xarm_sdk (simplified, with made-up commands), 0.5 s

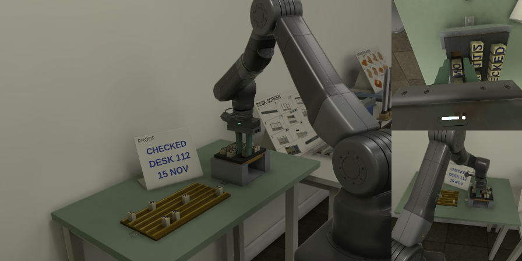R 591 -283 109, 0 0 -100, 100 0 0, 27. Base. Camera -202 784 609, 66 -69 -30, -73 -68 -6
arm.set_servo_cartesian([591.2, -283.0, 109.3, -180.0, 0.2, 89.9])
arm.set_gripper_position(207)
base.move(0.0, 0.0, 0.0)

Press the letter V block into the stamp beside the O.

arm.set_servo_cartesian([601.3, -236.1, 147.6, -180.0, 0.3, 89.9])
